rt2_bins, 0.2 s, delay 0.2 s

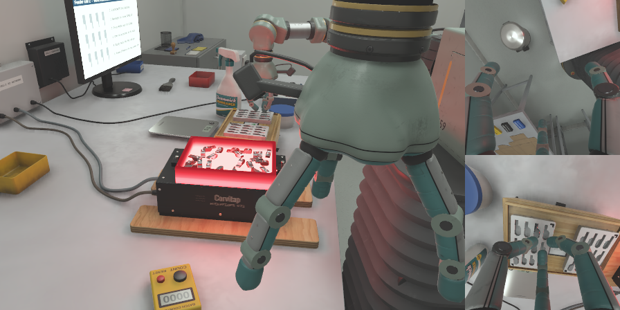R 431 -515 130, -3 1 -100, 48 88 0, 17, tips 0 -17 146, 14 8 146, -14 8 146. L 399 388 327, 0 0 -100, 0 -100 0, 142, tips 0 82 147, 71 -41 147, -71 -41 147. Base. Camera 477 626 517, 4 -89 -45, -100 -5 2

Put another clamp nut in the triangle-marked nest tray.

0 135 157 132 128 126 198 223 128 128 128 128 128 128 128 128 128 128 128 128 128 128 128 0 128 128 128 128 128 128 128 128 128 128 128 128
